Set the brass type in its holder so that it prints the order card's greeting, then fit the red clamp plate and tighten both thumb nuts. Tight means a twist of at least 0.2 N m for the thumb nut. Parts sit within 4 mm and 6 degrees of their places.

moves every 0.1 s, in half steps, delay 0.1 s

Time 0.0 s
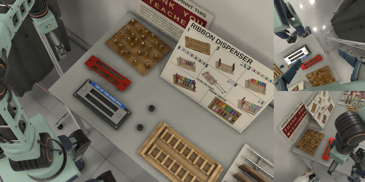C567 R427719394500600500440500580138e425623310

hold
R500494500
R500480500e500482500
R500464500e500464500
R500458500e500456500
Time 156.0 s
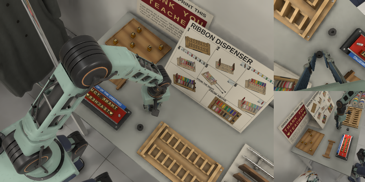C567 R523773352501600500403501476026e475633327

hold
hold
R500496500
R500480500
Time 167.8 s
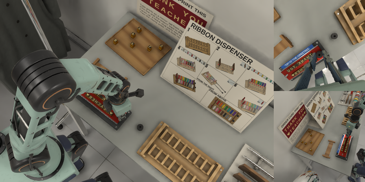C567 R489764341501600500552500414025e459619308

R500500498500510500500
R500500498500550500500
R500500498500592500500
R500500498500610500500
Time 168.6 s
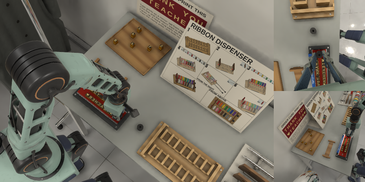C567 R489764341501600500446501416025e455618313

R501500496500616500500
R501500496500616500500
R501500496500616500500
R501500496500616500500
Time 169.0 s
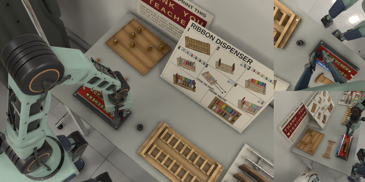C567 R489765341501600501401501486025e453618316

R499500496500616500500e482502525
R499500496500616500500
R499500496500616500500
R499500496500616502500
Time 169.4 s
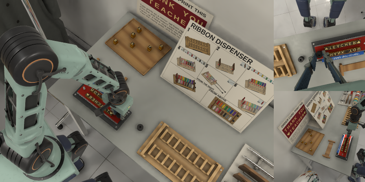C567 R489765341501600501425500566025e449619321

R499500496500616502500
R499500496500616500500
R499500496500614500500
R499500496500616500500e477508529
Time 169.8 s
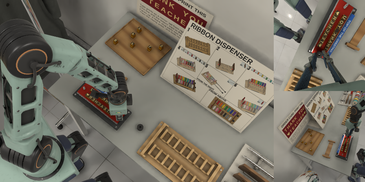C567 R489765341501600500501500600025e445620326

R499500496502616500500
R498500498502616500500
R498500498500616500500e472514536
R498500498500616500500
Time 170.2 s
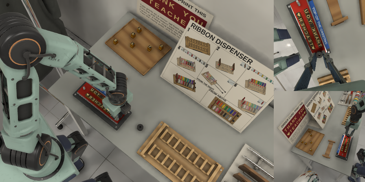C567 R489765341501600501577499564025e441621332

R500500498500616500500
R500500498500616500500
R500500498500616500500
R500500498500616500500e466530547
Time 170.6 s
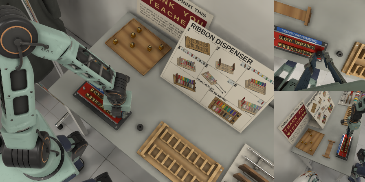C567 R489765341501600501598499482025e435625340

R500500498500614500500
R502500498500614502500
R503500496500616502500
R503500496500614500500
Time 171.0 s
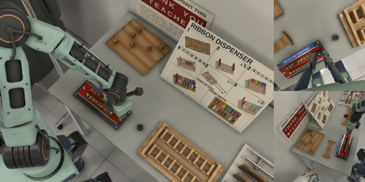C567 R489765341500600501551501414025e428631349

R503500496500606500500
R503500496500568500500
R503500496498524500500
hold
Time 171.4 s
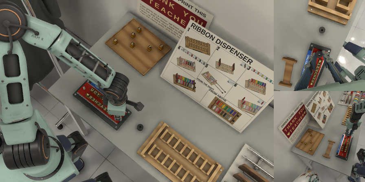C567 R489765341500600501491501400025e424638356

hold
R503500496498500498510
R503500496498500498509
hold
hold
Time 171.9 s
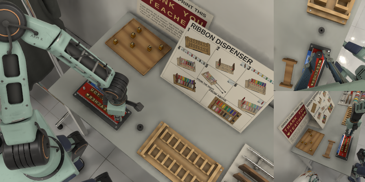C567 R489765341501600501491501400032e423638356

R500500500500492500500
R500500500500452500500
R500500500500410500500e519474473
R500500500500390500500
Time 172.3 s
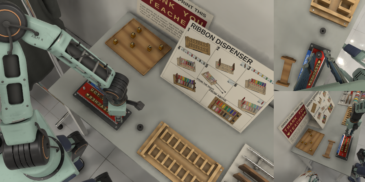C567 R489765341501600501506501400034e425636355

R498500500498384500500
R500498500498384500500
R500498500500384500500
R500500500500388500500
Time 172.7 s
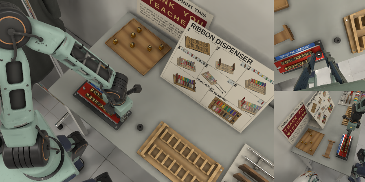C567 R489765341501600500579500439034e430629346

R500500500500386500500
R500500500500386500500
R500500500500386500500
R500500500500386500500
